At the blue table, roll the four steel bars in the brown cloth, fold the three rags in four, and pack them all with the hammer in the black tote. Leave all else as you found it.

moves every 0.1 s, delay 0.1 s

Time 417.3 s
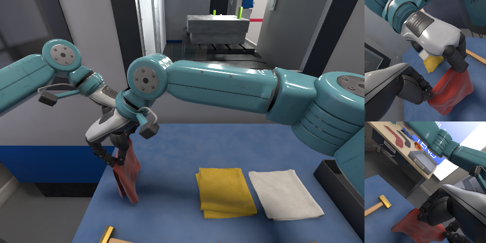C535 R463573316500600500400500500000t515536625i521550625m508551626e556531298 L463573340500600500400500501000t515464625i522451625m503451625e400544288 E500536

hold
hold
hold
hold
hold
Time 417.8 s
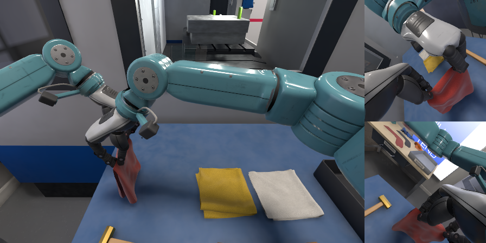C535 R463573315500600500400500500000t515536625i521550625m508551626e556531298 L463574340500600500400500501000t515464625i522451625m503451625e400544288 E500536

hold
hold
hold
hold
hold
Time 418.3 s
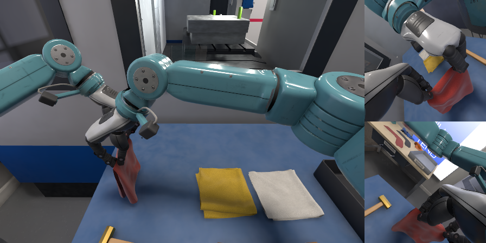C535 R463573315500600500400500500000t515536625i521550625m508551626e556531298 L463574340500600500400500501000t515464625i522451625m503451625e400544288 E500536

hold
hold
R499505499e499499500 L500505499
R499510498e501501500 L500510498500499500500
R503515498e504504501 L503515498
